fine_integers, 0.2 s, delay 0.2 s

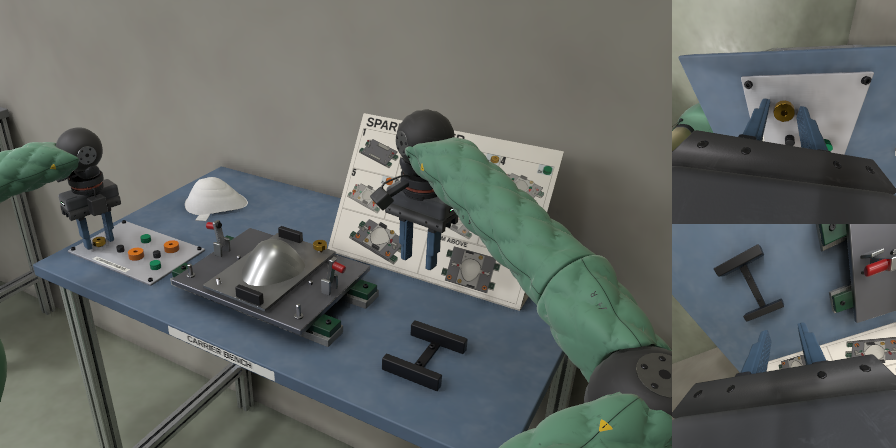R 855 -38 154, 0 -1 -100, 10 99 -1, 39. L 725 668 22, 0 0 -100, 98 -21 0, 39. Base. Camera 12 -466 726, 72 51 -48, 57 -82 -1
85547,-3776,15391,-1628,-31357,118,3877,72526,66815,2170,24421,19702,-22,3888,0,0,0

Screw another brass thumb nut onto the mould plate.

85557,-3773,15383,-1630,-31359,119,3877,72511,66765,2105,24428,19703,97,1788,1,1,-2
